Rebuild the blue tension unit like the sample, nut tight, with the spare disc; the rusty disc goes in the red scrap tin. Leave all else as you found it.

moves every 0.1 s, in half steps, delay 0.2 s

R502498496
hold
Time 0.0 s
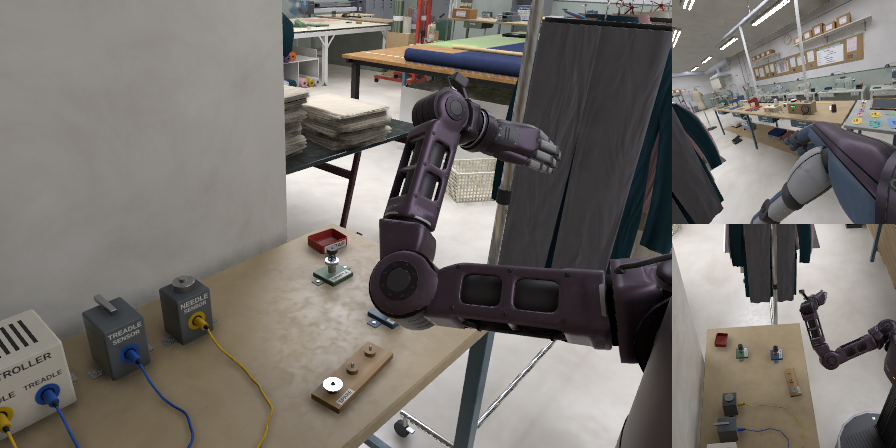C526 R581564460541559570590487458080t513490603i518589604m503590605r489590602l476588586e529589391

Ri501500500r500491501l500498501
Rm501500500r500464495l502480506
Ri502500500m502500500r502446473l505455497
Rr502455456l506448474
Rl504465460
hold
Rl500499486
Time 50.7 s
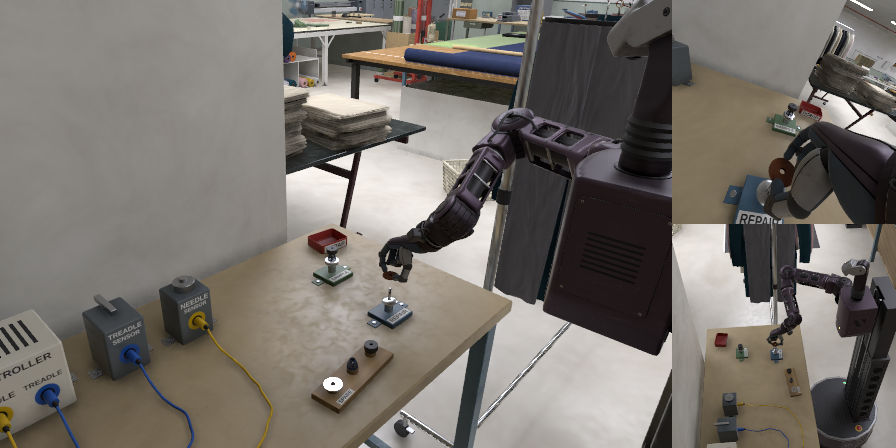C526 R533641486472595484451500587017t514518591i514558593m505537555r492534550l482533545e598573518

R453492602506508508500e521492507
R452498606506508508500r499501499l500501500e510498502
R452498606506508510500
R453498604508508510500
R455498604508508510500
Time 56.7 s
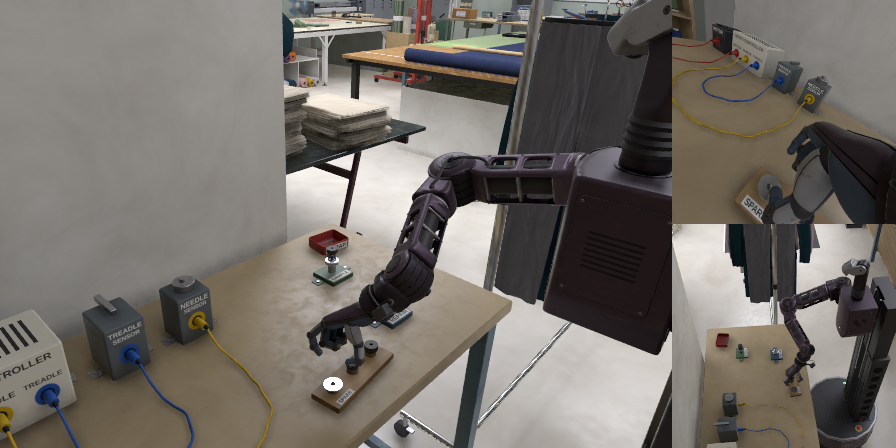C526 R504650424485594470411500546028t513511591i513568591m505536563r491534555l482533549e561587485

R500512500
hold
hold
hold
hold
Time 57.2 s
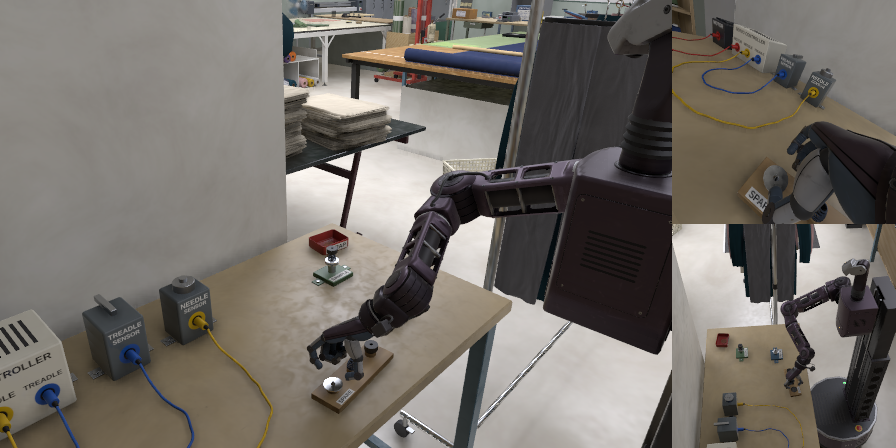C526 R504655424485594470411500546028t513511591i513568591m505536563r491534555l482533549e563596485

hold
R501512496e507518497
R501526496e510530494
R500530498e510532492
R499522498e508526494
R499512498e507518497
hold
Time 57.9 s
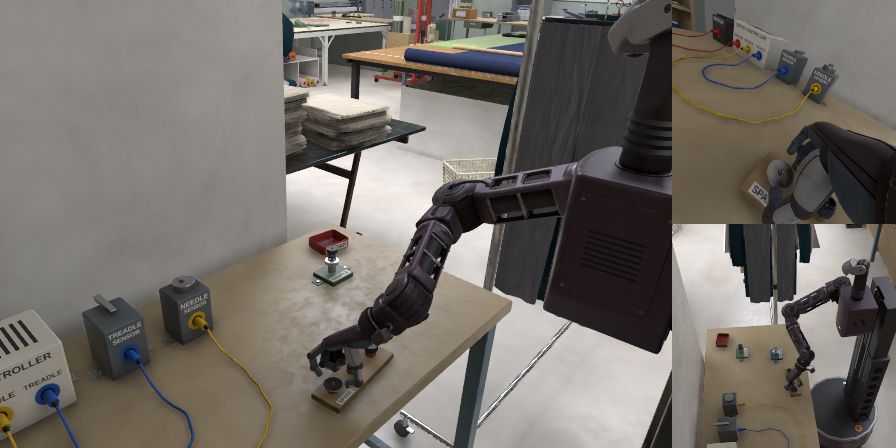C526 R504659424485594470411500546028t513511591i513568591m505536563r491534555l482533549e565600484

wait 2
Rt501505500i501495500
R500502500
Ri501495500
Rt500503500i500495500
Ri500495500
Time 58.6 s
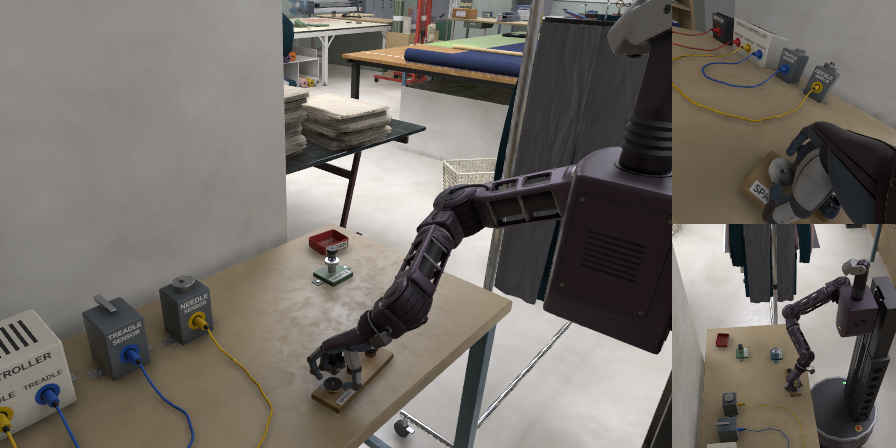C526 R504660424485594470411500546023t514514591i514564592m505536563r491534555l482533549e565602483

Ri500495500
Rt500496500i501495500
Ri501495500
Rt500501499i500499499
Rt500506499i500497498m500500498r500500498l501500499
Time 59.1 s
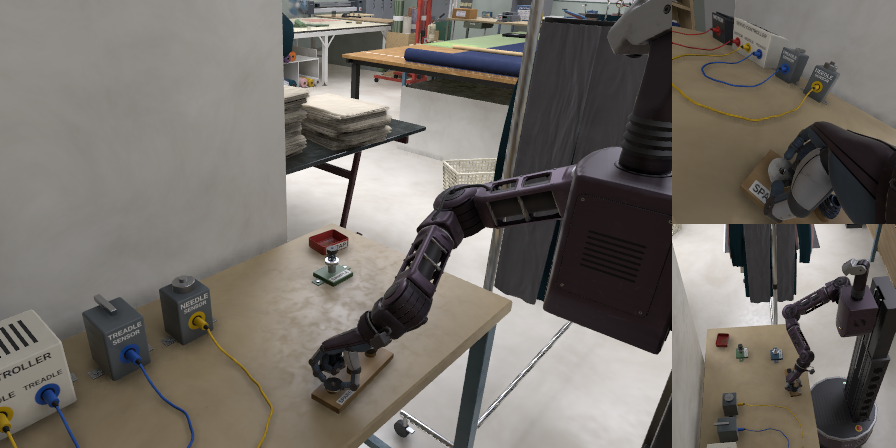C526 R504661424485594470411500546019t514515591i514557592m505536563r491534555l482533549e565603483

Rt500507499m500500497l501500498
Ri501496498r500500498
R500492498m500500497r500500498l501500498
R500486498m500500497r500500498l500500498
R500478498r500500498
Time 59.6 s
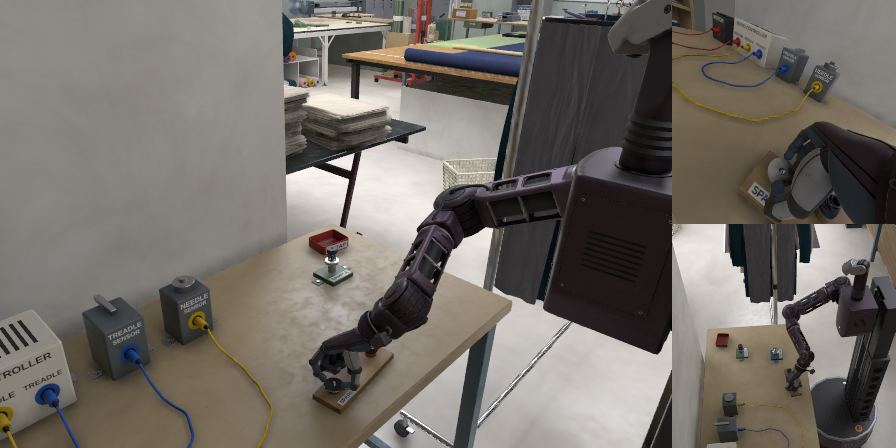C526 R504661424485594470411500546017t514517591i514558591m505536560r491534553l482533548e565603483

R500472500m500500497r500500498l500500498
R500460500
R502446500m500500498r500501498l500501498
R508430510e493442523
R514422528500502500500e496418534
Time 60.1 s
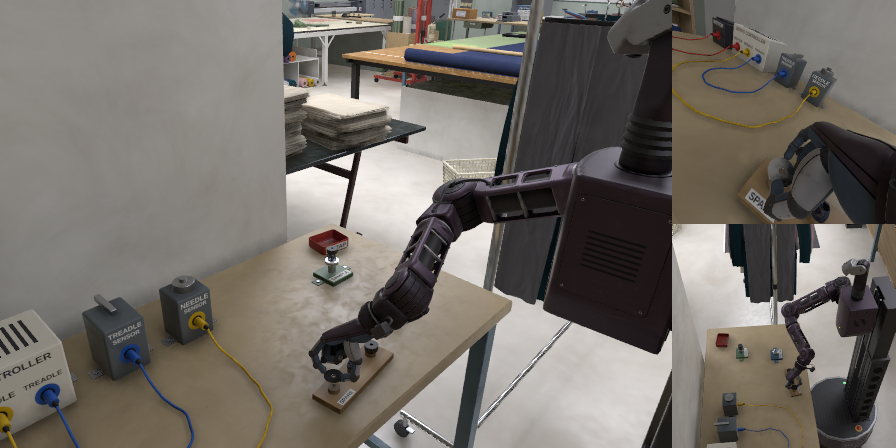C526 R504655424485594470411500546017t514518591i514558592m505536556r491534550l482533545e565599485

R525444551500512500500m500501499r500501499e505412540
R536472572500524498500e517424543
R545492587500530498500e532450549
R550498594500530500500e541454553
R551502598500528500500e544450549
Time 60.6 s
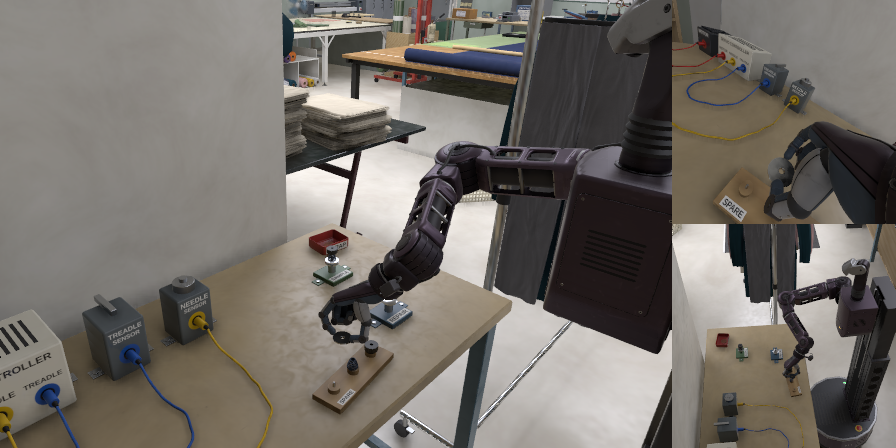C526 R509641434482594472415500553017t514518591i514558592m505537555r492536549l482534544e565582493

R550500600500528500500e548452548
R549500598500528498500e558472551
R549500598502528499500e566486551
R549500596502528499500e569490547
R547500595502528500500
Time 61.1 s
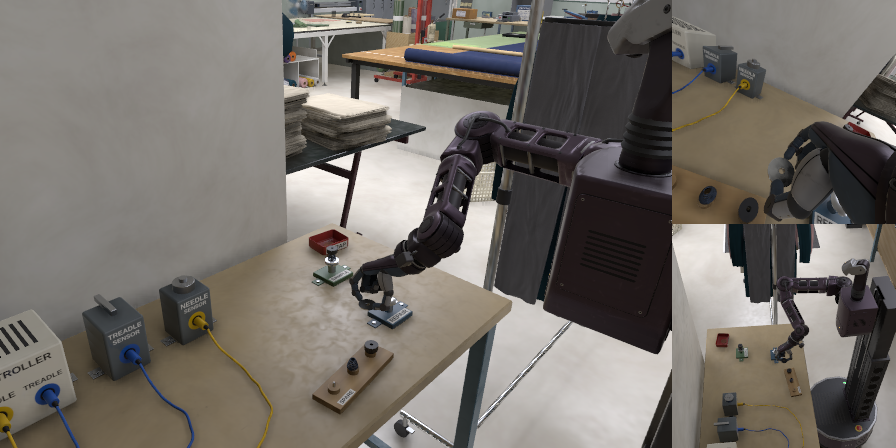C526 R521640459476594476431500572017t514518591i514558592m505537554r492536548l482534544e577571506

R543502586500526500500
R537508570500522498500
R524522545500514498500
R511534521
R503532507
